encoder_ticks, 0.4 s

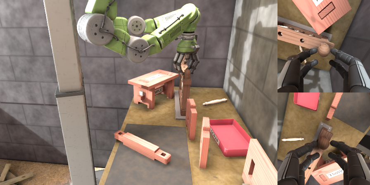R joints -18 -28 76 70 105 165 -63, 420 -89 235, 0 0 -100, -100 -9 0, 34, tips 18 -25 147, 18 25 146, -18 20 145, -18 -20 145. L joints -7 -3 78 33 128 137 40, 543 142 234, 0 0 -100, 10 100 0, 35, tips 18 25 147, 18 -25 147, -18 -24 146, -18 24 146. Torso joints 822. Base. Camera -31 -977 534, 22 90 -39, 97 -25 -2
1847,1727,2915,2849,3242,3927,1335,34,18,-25,147,18,25,146,-18,20,145,-18,-20,145,1968,2013,2932,2418,3507,3604,2500,35,18,25,147,18,-25,147,-18,-24,146,-18,24,146,822,0,0,2048

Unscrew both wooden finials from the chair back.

1864,1768,2889,2837,3232,3937,1906,33,18,-25,146,18,25,147,-18,24,146,-18,-24,146,1949,1977,3017,2343,3544,3555,1955,35,18,25,147,18,-25,147,-18,-24,147,-18,25,147,821,0,0,2048
